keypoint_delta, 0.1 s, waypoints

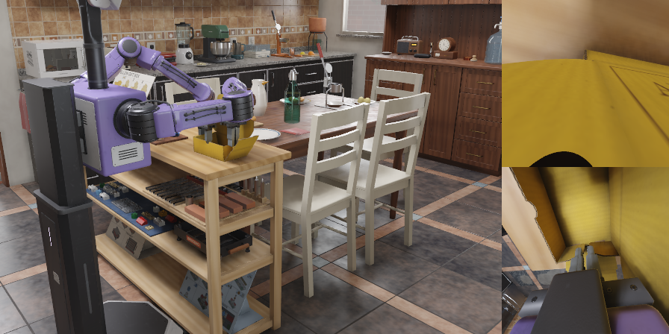R -73 506 1823, -4 100 -4, 74 5 67, 10. L -193 544 1948, -1 100 0, 68 1 -74, 29. Base. Camera 571, 0 32 95, 100 1 0

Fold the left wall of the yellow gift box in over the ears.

R501508501496499495503500501 L500502500488501513497498502 B500500500
